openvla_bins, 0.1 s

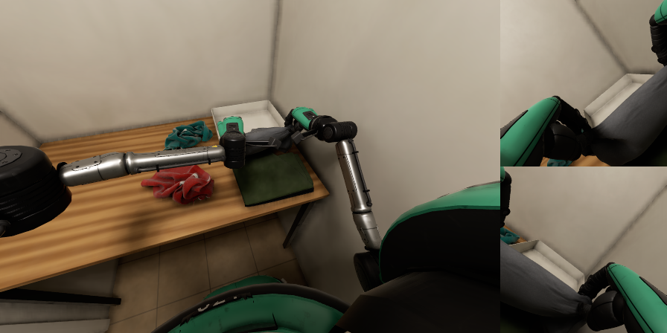R 147 -141 622, -17 21 96, -29 -94 16, 1, tips 12 43 122, 21 59 126, 3 60 127, -13 51 121, -27 52 109. L -46 -102 585, -7 18 98, 11 98 -18, 0, tips 20 -46 122, 21 -59 127, 4 -51 123, -13 -48 121, -27 -51 109. Base. Head -17 46. Camera 561, 0 -65 -76

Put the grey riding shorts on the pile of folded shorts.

129 134 127 128 128 128 0 128 128 128 128 128 128 128 128 128 128 128 128 128 128 128 130 133 126 128 128 128 0 128 128 128 128 128 128 128 128 128 128 128 128 128 128 128 128 128 128 128 128
